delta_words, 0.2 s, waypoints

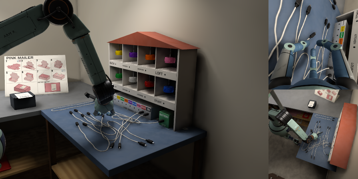R -148 404 1141, -9 65 76, 82 -39 43, 22, tips 0 -19 146, 17 9 146, -16 9 147. Base. Camera 454, 0 24 97, 100 -1 0

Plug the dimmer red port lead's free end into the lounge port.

R left 5 down 1 away 14 cw 2t500500500i500500500m500500500 B500500500
